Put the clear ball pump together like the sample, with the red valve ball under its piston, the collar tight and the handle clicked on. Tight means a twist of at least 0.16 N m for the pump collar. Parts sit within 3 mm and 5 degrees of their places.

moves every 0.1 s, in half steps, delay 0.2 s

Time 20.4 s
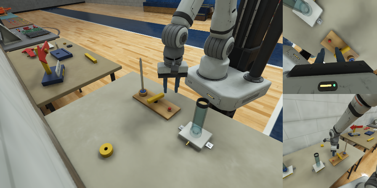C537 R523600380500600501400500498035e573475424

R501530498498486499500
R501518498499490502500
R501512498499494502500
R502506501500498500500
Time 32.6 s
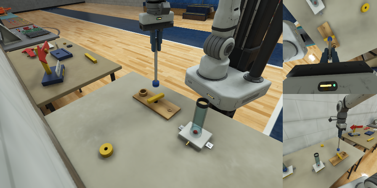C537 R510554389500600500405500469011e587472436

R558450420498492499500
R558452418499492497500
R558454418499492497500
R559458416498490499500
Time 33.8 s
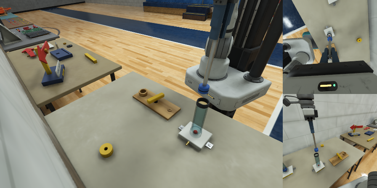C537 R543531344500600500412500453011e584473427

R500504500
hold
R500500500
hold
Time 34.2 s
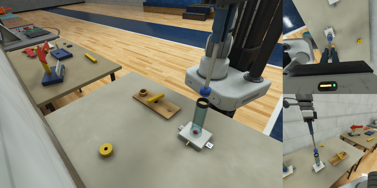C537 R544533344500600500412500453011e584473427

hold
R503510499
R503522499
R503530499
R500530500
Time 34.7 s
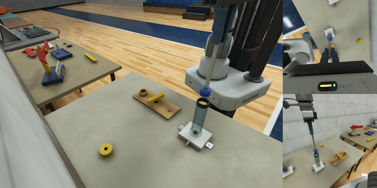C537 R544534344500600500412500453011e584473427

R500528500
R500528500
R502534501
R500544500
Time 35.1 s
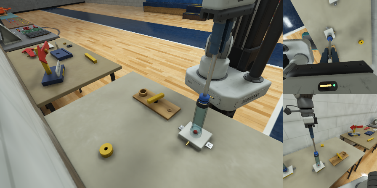C537 R544540343500600500412500453011e584473427

R500572500
R498592499
R500602500
R500602500
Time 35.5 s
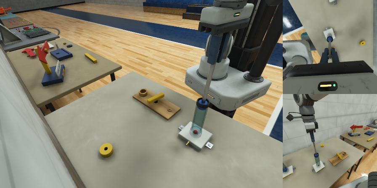C537 R544549344499600500412499453011e584473426

R499592502
R499580502
R499564502
R500552500
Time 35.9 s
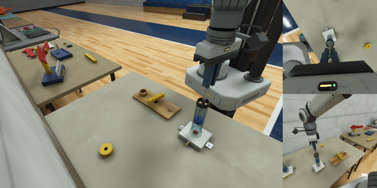C537 R544567343500600500412499453011e582474421

R500542500
R499534502
hold
hold
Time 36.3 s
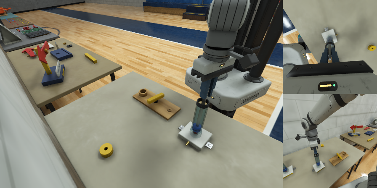C537 R544577343500600500412500453011e580475418

hold
R502510501502500501524
R501502503
R499500502
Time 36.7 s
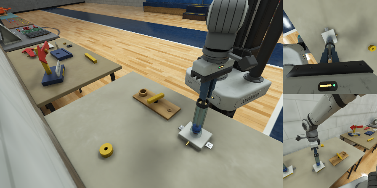C537 R544577344500600499412500453011e580475418

R500494500
hold
hold
hold
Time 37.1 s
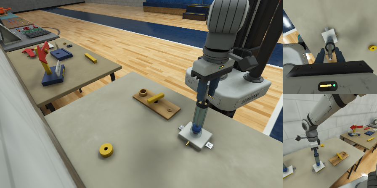C537 R544577344500600500412500453035e580475418

hold
R500488500
R500472500
R500446500
R497424501500498500534
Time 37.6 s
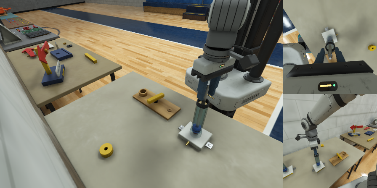C537 R544575344500600500412500453035e580475418

R485422499501492498500
R466436495501486498500
R436470490500480500500
R411500488500476500500
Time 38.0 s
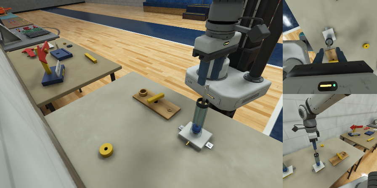C537 R542560343500600500414500449046e582474423

R399522486500474500500
R397536486500474500500
R401544487499474502500
R404546486501472503500
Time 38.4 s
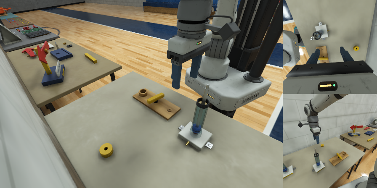C537 R523561340501600500425501434069e575476416

R404548486501472503500
R404550486499474502500
R405552488499474502500
R408554487499474502500
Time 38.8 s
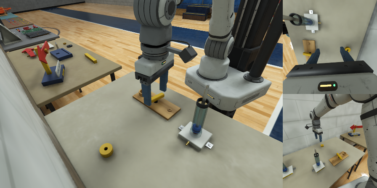C537 R502571337500600501440501420069e561482405

R410558485500474500500
R409560487500474500500
R411562488499474502500
R416564487499474502500
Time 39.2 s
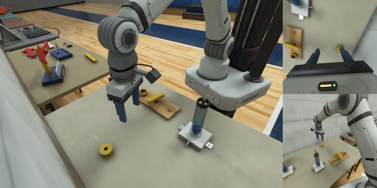C537 R482583334501600501457501410069e546492396

R424570488499474502500
R432574490499474502500
R452568493499478502500
R470558495499484502500
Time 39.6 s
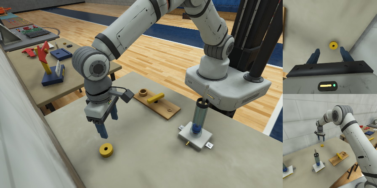C537 R464598331500600500475500403069e532507389

R484544497500488500500
R492532499500492500500
R496520499499494502500
R500512500
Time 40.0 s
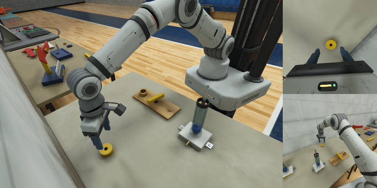C537 R458609330501600500487500401069e525517386

R502506501
hold
hold
hold
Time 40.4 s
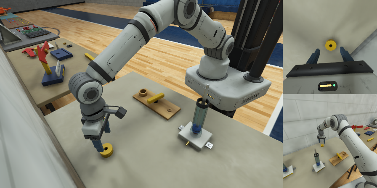C537 R458612330500600500489500401069e524518385

R500500500
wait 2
R497508497
R496520494
R496538494
R497552497
R498554499
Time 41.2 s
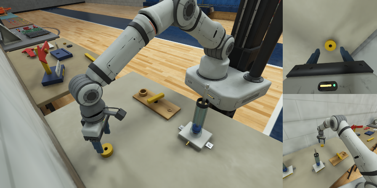C537 R457614330500600500489500401069e523520384

R500546500500498500495
R502530501
R502518501
R500510500
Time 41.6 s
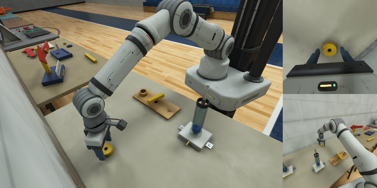C537 R457625329500600500489500401069e521525382

hold
R500498500
R502498501500500500478
R500498500
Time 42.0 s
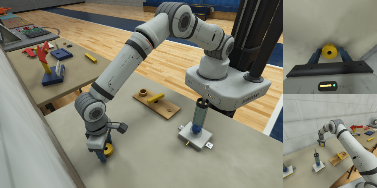C537 R457628329500600500490500401064e520527382

hold
hold
hold
R502500501500500500493
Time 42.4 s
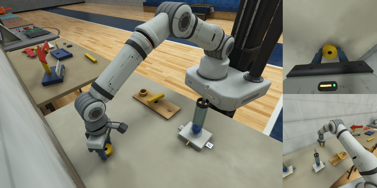C537 R457627329500600500490500401048e521527382

R502500501500500500504
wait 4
R500486500
R504468501500498500500
R522446505500490500500
R545430510500480500500
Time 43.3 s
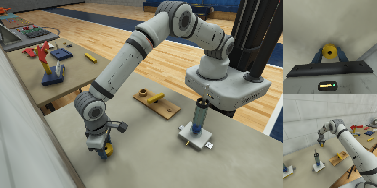C537 R457626329500600500490500401048e521526382

R565420515500474500500
R577420517501474498500
R583424516501474498500
R585426517501472498500
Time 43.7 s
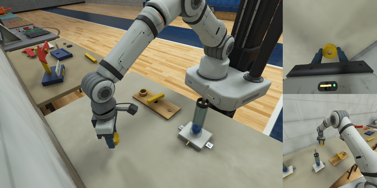C537 R467610332499600500505500400048e528513386

R586428520500472500500
R589428518500472500500
R589430518501472498500
R589430518503472499500
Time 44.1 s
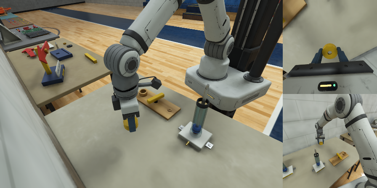C537 R486595336499600499525500403048e543496394

R589432518503472499500
R591432519501474498500
R591434519501474498500
R591434519501472498500
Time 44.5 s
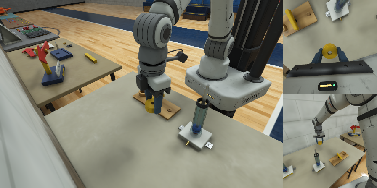C537 R505580340499600500545500411048e558484403

R591434519501472498500
R592436520500472500500
R595442518500474500500
R593448518501474498500
